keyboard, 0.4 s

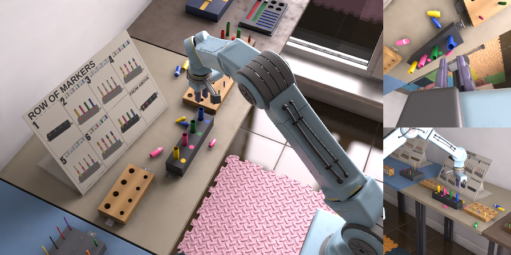R 28 1052 933, -1 100 0, 76 1 65, 17. Base. Camera 1207, 0 79 61, 100 0 0

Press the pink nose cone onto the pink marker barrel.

B 0 -12 0.0
